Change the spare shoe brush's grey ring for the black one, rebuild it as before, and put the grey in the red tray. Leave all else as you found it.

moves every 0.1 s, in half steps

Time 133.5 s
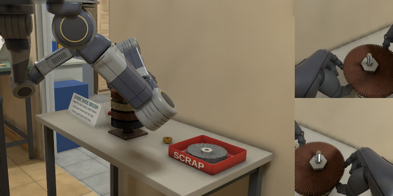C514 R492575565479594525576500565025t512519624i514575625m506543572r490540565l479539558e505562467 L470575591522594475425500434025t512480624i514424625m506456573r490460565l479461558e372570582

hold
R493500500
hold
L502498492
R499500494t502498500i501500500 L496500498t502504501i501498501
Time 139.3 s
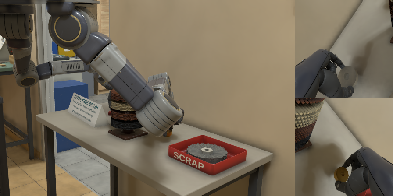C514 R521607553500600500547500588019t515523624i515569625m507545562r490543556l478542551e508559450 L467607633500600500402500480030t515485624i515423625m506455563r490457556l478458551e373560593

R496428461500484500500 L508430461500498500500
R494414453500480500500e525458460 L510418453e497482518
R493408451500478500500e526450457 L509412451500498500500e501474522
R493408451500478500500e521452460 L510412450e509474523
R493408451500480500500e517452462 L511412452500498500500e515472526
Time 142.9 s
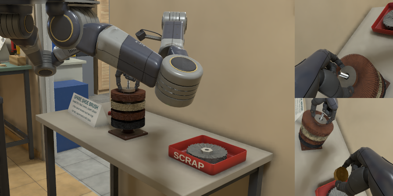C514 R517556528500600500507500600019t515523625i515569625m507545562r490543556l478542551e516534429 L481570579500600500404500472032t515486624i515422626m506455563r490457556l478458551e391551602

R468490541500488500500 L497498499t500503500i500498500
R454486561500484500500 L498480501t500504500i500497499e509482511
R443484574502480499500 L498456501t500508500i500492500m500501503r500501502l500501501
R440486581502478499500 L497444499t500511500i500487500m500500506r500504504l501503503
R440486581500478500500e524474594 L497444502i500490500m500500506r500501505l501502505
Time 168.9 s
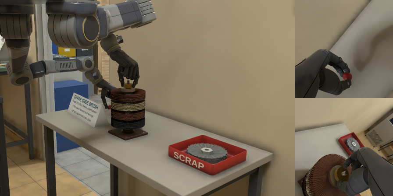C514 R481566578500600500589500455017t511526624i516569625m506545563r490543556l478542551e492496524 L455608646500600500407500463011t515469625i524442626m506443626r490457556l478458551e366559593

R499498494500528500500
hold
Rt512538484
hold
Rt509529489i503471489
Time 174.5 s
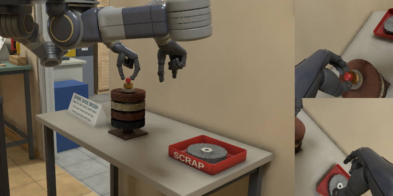C514 R517549527501600500557500582045t515506624i515588626m506543574r490540566l478539560e520500428 L481558578500600500404500471022t515473625i524435626m506436626r490458558l478460553e395541608

L499490498i499499499r500502507l501502506
L497496499t500499500
Lr500500503l501501504
Lr500500502
Lt500496500i500503500m500504500r500500503l500500502
Lt500495500i500504500m500505500
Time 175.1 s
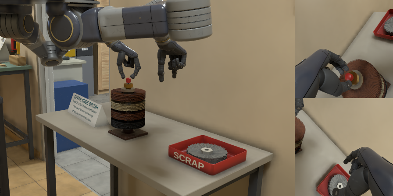C514 R517549527501600500557500582045t515506624i515588626m506543574r490540566l478539560e520500428 L481557578500600500404500471020t515471625i523435625m506435625r490460565l479461559e395541608

L499498498t500495500i500504500m500505500
Lt500495500i500504500m500505500
Lt500495500i500504500m500505500
L497500499t500495500i500504500m500505500
L497502499t500495500i500504500m500500499
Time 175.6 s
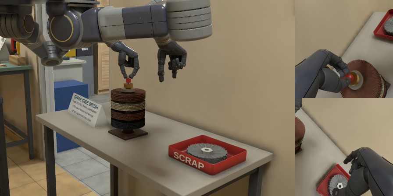C514 R517549527501600500557500582045t515506624i515588626m506543574r490540566l478539560e520500428 L481557578500600500404500471007t515464625i523441625m506442626r490460566l479461560e396541608

L497508499t500495500i500504500m500499500e494500501
L497516499t500500499i500505500
L497522499i500505500
L497530499t501490497i499503499m500503499r500500499
L496534498r500500498l500500499
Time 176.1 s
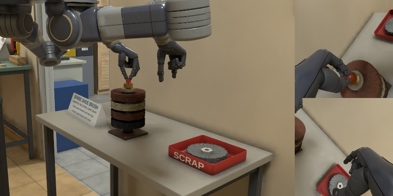C514 R517549527501600500557499582045t515506624i515588626m506543574r490540566l478539560e520500428 L481558579501600501404502471003t515462624i524447626m506442624r490460566l479461560e394541608

L495540499l500500498
L496542498r500500498
hold
hold
L497526499496502509500t501493498i500503499m500503500
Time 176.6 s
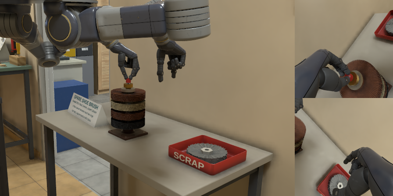C514 R517548527501600500557499582045t515506624i515588626m506543574r490540566l478539560e521500428 L481558578503600501404503471003t515461624i524445626m506441624r490460564l478461558e394542607

L497514499495502512500t500498500i500501500m500501500
L497512499t500501500i500499500m500499500
Lt500502500i499498500m500498500
Lt500503500i500496500m500496500
Lt500505500i500495500m500494501
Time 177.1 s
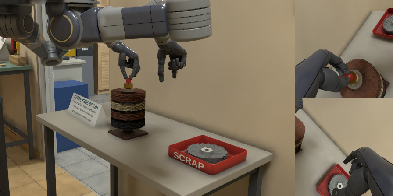C514 R517549527501600500557499582045t515506624i515588626m506543574r490540566l478539560e520500428 L481558578498600499404498472005t515462624i523444625m506440623r490460564l478461558e396541608

L496516500t500511500i500489500m500490502r500500501l500500501
L497520502t500512500i500488500m500494501r500500502
Lt501510500i500488501m500499501
Lt500502500i500493501m500504500l501500501
Lt500498500i500501500
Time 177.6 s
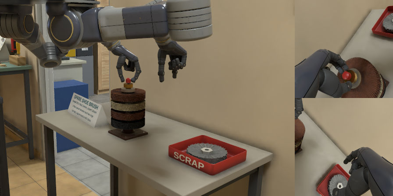C514 R518549527500600500557500582045t515506624i515588626m506543574r490540566l478539560e520500428 L481561579497600499404497472027t515474624i523432625m506432625r490460565l478461559e394542607

L496498498500500500500i500504500m500502500
Lt500496500m500503500
Lt500496500i500504500m500504500
L499498498i500504500m500505500
R497500499 Lt500497500i500504500m500505500
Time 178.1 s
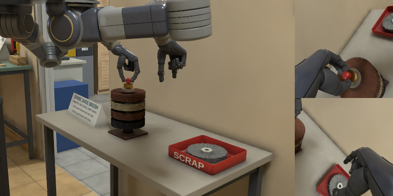C514 R517549527501600500557499582045t515506624i515588626m506543574r490540566l478539560e520500428 L480561578497600499404497472017t515469624i523436625m506438625r490460566l479461559e395542607

L497500499t500497500i500505500m500499500
Lt500501500i500501500m500501499
Lt500496499i500502499m500504498
L496498498501500497500t501491497i499504498m500507498r500500497l500500497
L496496498501500495500t501490497i499505498l501500497
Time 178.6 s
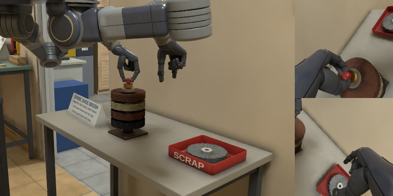C514 R517549527501600500557500582045t515506624i515588626m506543574r490540566l478539560e520500428 L481561578498600499404498472013t515467624i524438625m506439625r490460565l479461559e394542607

Lt501490497i499506498r500500497
Lt501489497i499507498m499507497r500500497l501499497
hold
Lm500508496r500500497l500500498
Lt501492498i499505499m500506498l500500499
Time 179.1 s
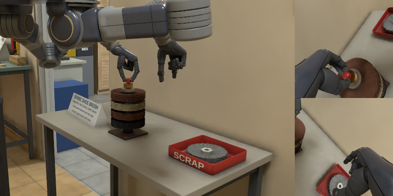C514 R517549527501600500557500582045t515506624i515588626m506543574r490540566l478539560e520500428 L481561578500600500404499472012t515466624i523438625m506440625r490460560l479460554e394543607

L497496499t500497499i500502499m500502499r500500501l500500501
Lt500501500i500499500m500499500
Lt500502500i500498500m500498500
L497494499t500503500i500497500m500497500
L497478499t500504500i500496500m500496500
L496460500t500512500i500489500m500487499r500500502l500500502e513474511
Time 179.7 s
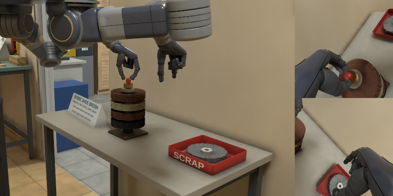C514 R517549527501600500557499582045t515506624i515588626m506543574r490540566l478539560e520500428 L480557578500600500404500472022t515471624i524433625m506435626r490460561l479460555e394542607

L491454508502498499500t500520500i500481500m500480499e506468515
L480458518t500521500i500481500m500479500r500500502
L457470538500496500500t500515500r500500502l500500502
L440482556498494501500m500494500r500500502
L431488568500494500500r500500502
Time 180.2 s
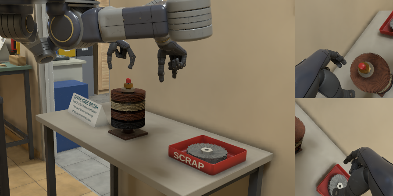C514 R518549527500600500557500582045t515506624i515588626m506543574r490540566l478539560e520500428 L472549586500600500405500469066t515494624i524412625m506412626r490460565l478460558e387538610

L427488570500494500500l500500501e417508492
L427488570500492500500e417506488
L429488569500492500500
L429490569501494502500
L429488569501494502500
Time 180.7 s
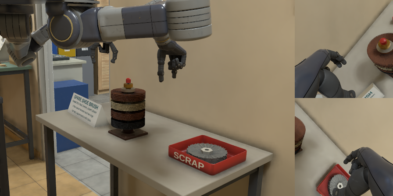C514 R517549527501600500557500582045t515506624i515588626m506543574r490540566l478539560e520500428 L451546608500600500407500462067t515495624i524412625m506412625r490460566l478460559e366541605

L429488569500492500500e446502478
L432490567500492500500e450498481
L445490553
L459492537501496502500
L479496519
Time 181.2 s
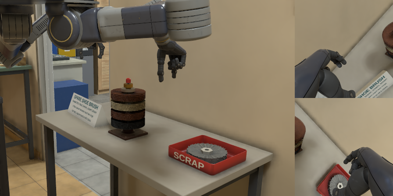C514 R517549527501600500557500582045t515506624i515588626m506543574r490540566l478539560e520500428 L436544622500600500410500457067t515495624i524412625m506412625r490460566l478460559e354542600

hold
hold
hold
hold
hold
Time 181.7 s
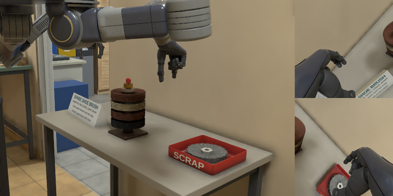C514 R517549527501600500557500582045t515506624i515588626m506543574r490540566l478539560e520500428 L436544622500600500410500457067t515495624i524412625m506412625r490460566l478460559e354541600

hold
hold
hold
hold
hold
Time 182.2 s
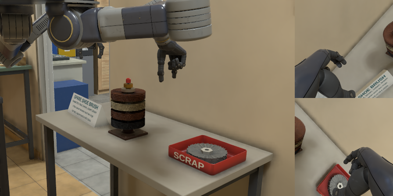C514 R517549527501600500557500582045t515506624i515588626m506543574r490540566l478539560e520500428 L436544622500600500410500457067t515495624i524412625m506412625r490460566l478460559e354541600

done
